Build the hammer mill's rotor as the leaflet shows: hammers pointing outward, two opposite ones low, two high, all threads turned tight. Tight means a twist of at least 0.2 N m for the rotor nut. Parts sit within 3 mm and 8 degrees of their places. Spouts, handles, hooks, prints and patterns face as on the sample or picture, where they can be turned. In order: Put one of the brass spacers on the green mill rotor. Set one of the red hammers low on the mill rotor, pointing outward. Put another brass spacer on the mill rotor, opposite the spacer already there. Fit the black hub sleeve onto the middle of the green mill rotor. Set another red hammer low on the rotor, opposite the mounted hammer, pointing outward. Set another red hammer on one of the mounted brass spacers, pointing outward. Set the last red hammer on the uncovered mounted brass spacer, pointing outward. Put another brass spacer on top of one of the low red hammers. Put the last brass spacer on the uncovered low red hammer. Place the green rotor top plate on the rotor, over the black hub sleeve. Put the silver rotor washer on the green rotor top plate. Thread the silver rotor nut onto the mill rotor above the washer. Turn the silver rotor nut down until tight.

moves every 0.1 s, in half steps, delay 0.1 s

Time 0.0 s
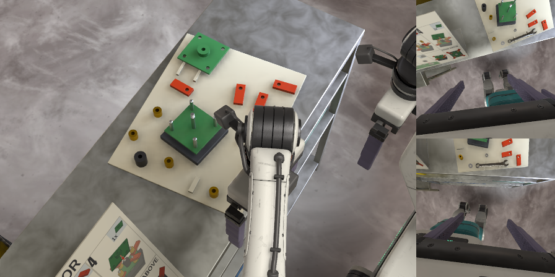C561 R573729380500600500562500578128e634680421 L513718341500600500562500578128e508669269

hold
B502500505
B508500516
B516500532
L496502500 B523501547
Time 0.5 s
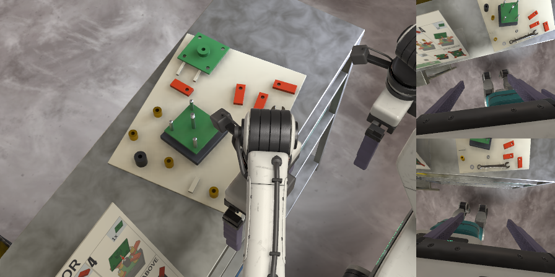C561 R569729381500600500560500580128e630680422 L510718340500600500560500580128e507669267

B528502558
R496500498 B532502565
B533502569
B533502568
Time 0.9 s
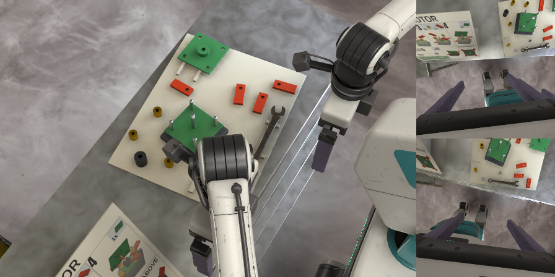C561 R545729381500600500544500590128e601680432 L495718330500600500544500590128e506669259

B531502563
B526501555
R502500500 B520501543
B513501528
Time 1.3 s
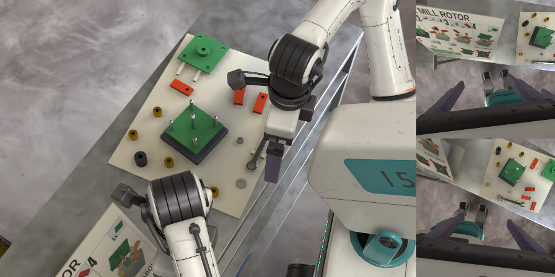C561 R522729376501600500527500596128e566680437 L482719317500600500527500596128e506670249

B505500511
R504500502 L502498502
hold
hold
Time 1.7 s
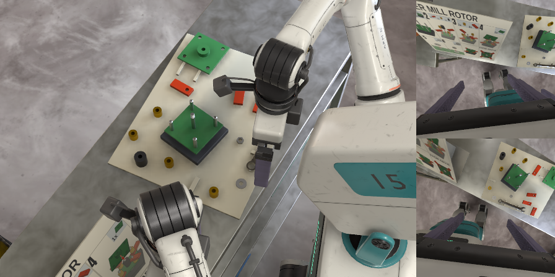C561 R519729376500600500524500597128e557680437 L481718315500600500524500597128e507669247

hold
hold
hold
hold
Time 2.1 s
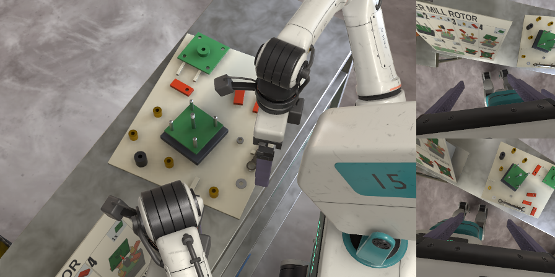C561 R519729376500600500524500597128e557680438 L481718315500600500524500597128e507669247

R500500502
R500500506500502500500
R497500514502506502500
R496500524504510504500e522498506
R498500532504512504500e532498506
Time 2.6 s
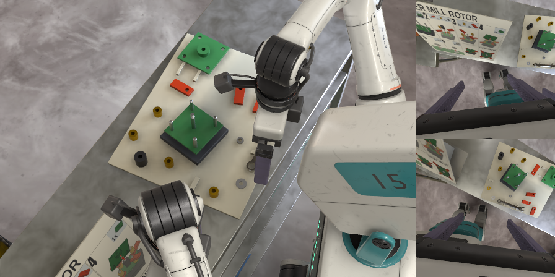C561 R519729377500600501526499597128e558680438 L481718315500600500524500597128e507669247

R497500538504516504500e535502511
R497500546504518504500e539504513
R500502552504520506500e547506515
R504502558502522506500e553510518
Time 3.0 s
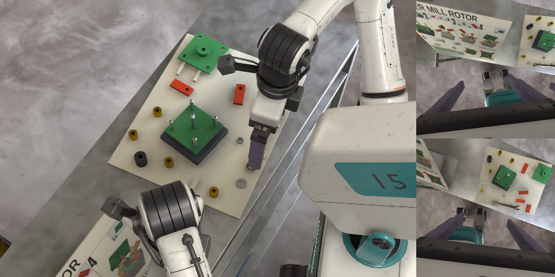C561 R518729385497600503537498593128e566681440 L481718315500600500524500597128e507670247

R506504563502524506500e555516518
R509506565502526506500e557520518
R513510565500526506500e559526518
R517514565498526506500e559534520
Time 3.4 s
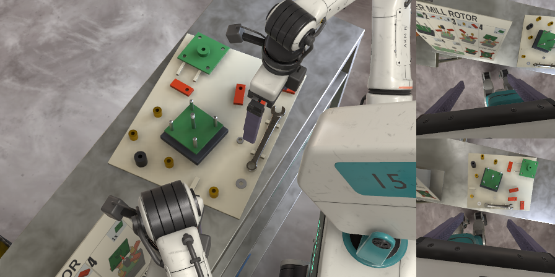C561 R519730399492600505553500585128e578684444 L481718315500600500524500597128e507669247

R520520564496524504500e555540520
R522526558494524504500e551546520
R522530552492522503500e547552521
R521536544490518501500e541556521
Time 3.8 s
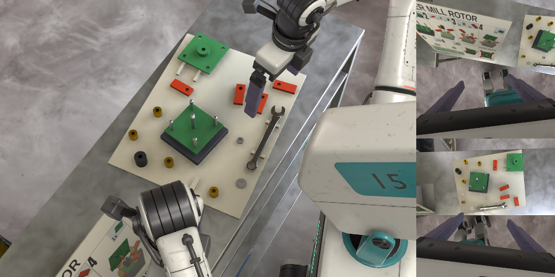C561 R524735413489599502568505573128e590694449 L481718315500600500524500597128e507670247

R518542535488514499500e531560520
R514548527488510499500e523564520
R511550515488508499500e515566519
R508552505488504499500e505566516
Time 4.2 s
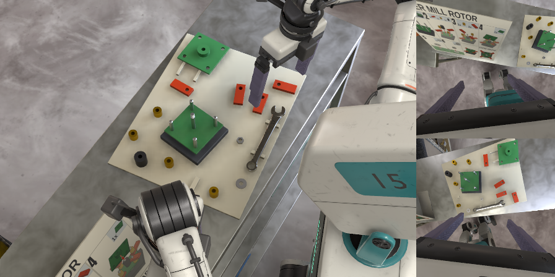C561 R528744421488599494576513564128e597708454 L481718315500600500524500597128e507669247

R500552496490498497500e491564517
R495552486490494497500e481562517
R493550479492492495500e473556516
R492544473494488498500e463548513
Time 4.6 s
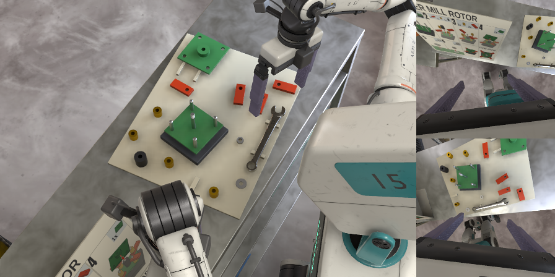C561 R528755420490598485576518563128e596723458 L481718315500600500524500597128e507670247

R488542469496484498500e459548511
R486538465498482498500e449540508 Le500498502
R486532465500482496500e443528508
R487528463504480498500e441522506
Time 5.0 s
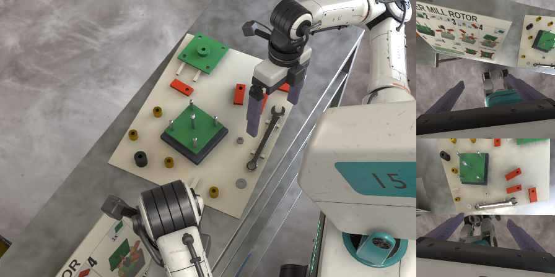C561 R525765413494598481569518570128e587733461 L481718315500600500524500597128e507669247

R488526465506480498500e444512502
R490520469508482499500e448510502
R490516475508482499500e448502498
R492516477510482499500e454496499
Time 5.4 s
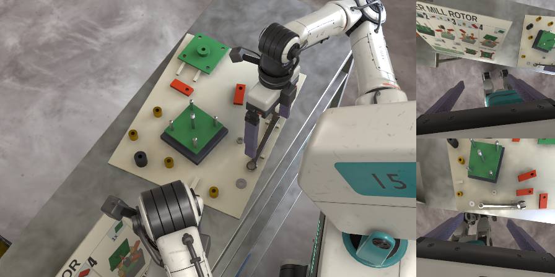C561 R523770406498599485558514580128e574737461 L481718315500600500524500597128e507669247

R493514481510484501500e462494497
R495510484510486501500e462492495
R497508488510488501500e468488496
R497506490508488501500e474490496
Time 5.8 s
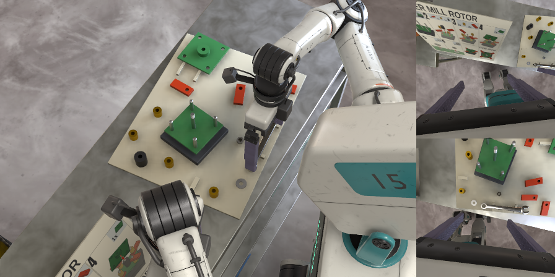C561 R521773402500600493548507588128e564736461 L481718315500600500524500597128e507669247

R496506494506490500500e478492494
R498504496506494500500
R500502498506496500500e488492499
R500502498e494492500
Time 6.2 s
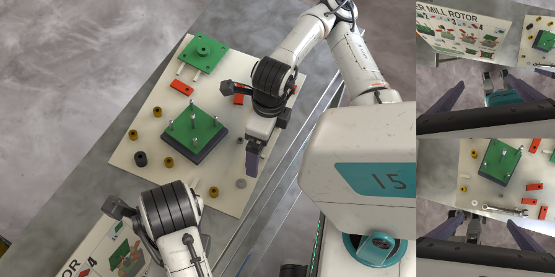C561 R521774400500600499541501591128e559734460 L481718315500600500524500597128e507669247

hold
hold
hold
R479508488500500500460
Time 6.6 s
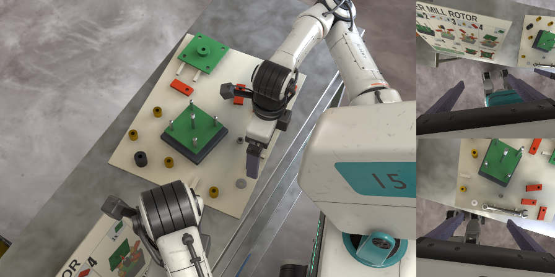C561 R521775400500600500540500591128e558733460 L481718315500600500524500597128e507669247

R456516475500500500460e451496489
R432526463500500500460e429496479
R419532456500500500460e420498470
R415538454500500500460e420500464
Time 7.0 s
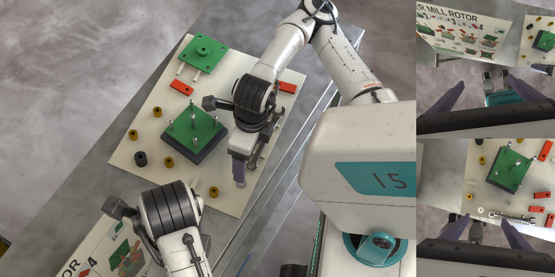C561 R510779394501600500540500592088e548732457 L481718315500600500524500597128e507669247

R417540456500500502460e430502463
R436540465500500502467
R460534477
R479522488
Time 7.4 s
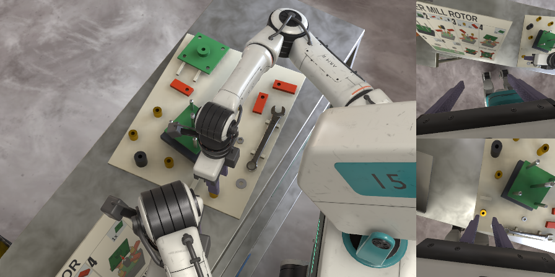C561 R494788385501600501540499591038e533733449 L481718315500600500524500597128e507669247

hold
R498502500
hold
hold
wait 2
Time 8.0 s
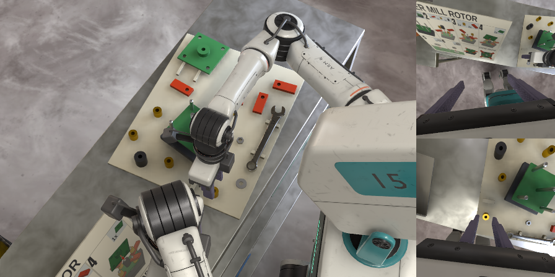C561 R492789384500600500540500591038e531735447 L481718315500600500524500597128e507669247

R500524500
R500546502
R502546502
R500532500498498502500
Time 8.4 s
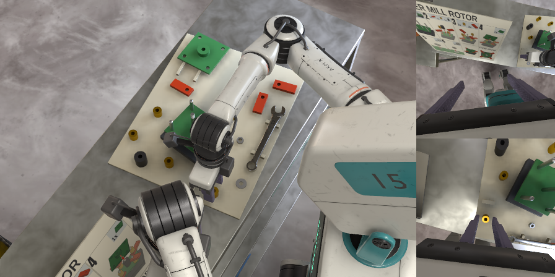C561 R492796385500600500541500591038e531737447 L481718315500600500524500597128e507669247

R500516498
R500506500500500500500
hold
hold
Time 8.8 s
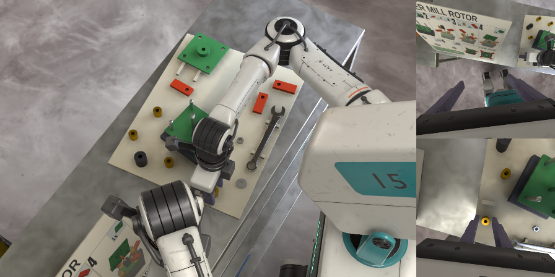C561 R492799385500600500540500592038e533740448 L481718315500600500524500597128e507669247

R500498500500500500479
hold
hold
hold
hold
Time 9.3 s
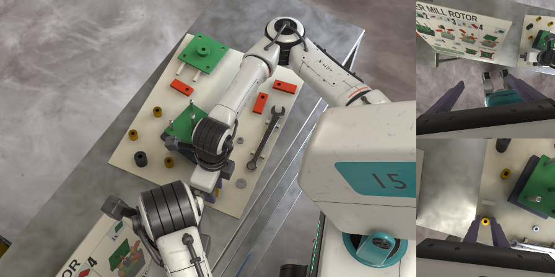C561 R492799385500600500540500592021e532740448 L481718315500600500524500597128e507669247

hold
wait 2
R501478510500506500500
R502454526500514500500
R502440554500530500500
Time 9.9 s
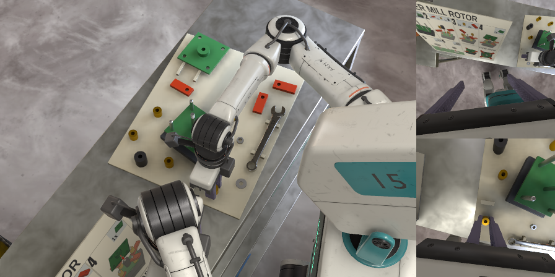C561 R492796386500600500543501590020e533739448 L481718315500600500524500597128e507669247

R503438576500544500500
R504442590500550498500
R503448598500554498500
R503454600500556500500
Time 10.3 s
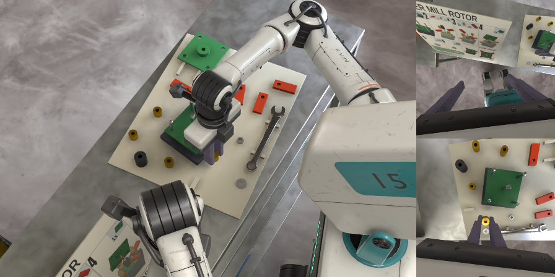C561 R493783403500600499570501571020e543733454 L481718315500600500524500597128e507669247

R503460598502554500500
R502476580502544498500
R502494556502530500500
R500502530502516500500
